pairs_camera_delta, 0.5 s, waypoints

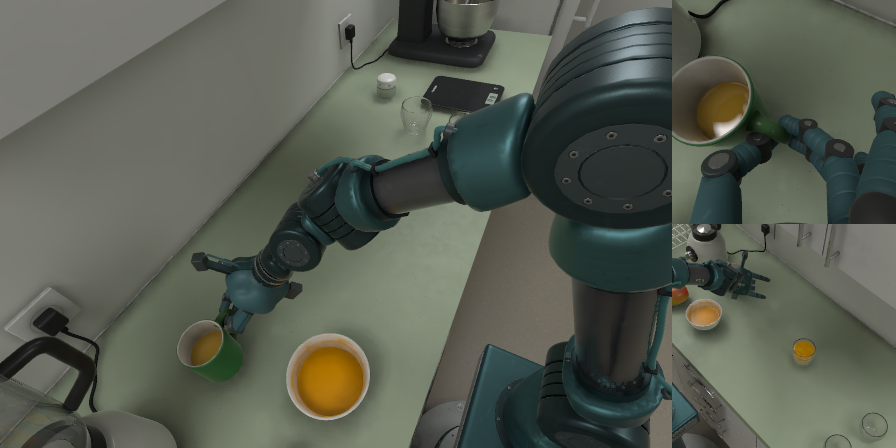R -185 154 644, -57 56 60, -5 -76 65, 0, tips 0 -11 143, 35 84 143, 12 3 145, -12 11 146, -35 84 143. Camera 666, -10 -63 -77

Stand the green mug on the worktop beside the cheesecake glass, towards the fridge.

position x=+5 y=-29 z=-20 rotation rx=-1.2 ry=+0.2 rz=+1.3 thumb thumb_x=+0 thumb_y=+23 thumb_z=-13 index index_x=+0 index_y=-6 index_z=+3 middle middle_x=+0 middle_y=-14 middle_z=-8 ring ring_x=+0 ring_y=-23 ring_z=-11 little little_x=+0 little_y=-6 little_z=+3
